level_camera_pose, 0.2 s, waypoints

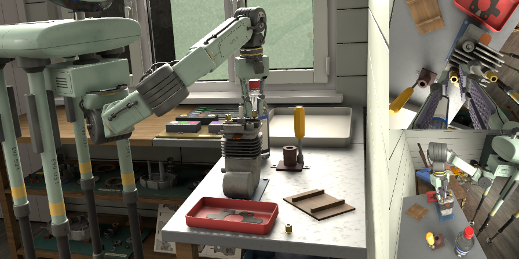R 145 301 1297, 0 100 0, -99 0 -13, 20. Base. Camera 536, -2 26 97, 100 8 0
R536575574500600500401500487020 B500500500

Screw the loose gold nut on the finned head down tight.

R537575574500600500419500441020
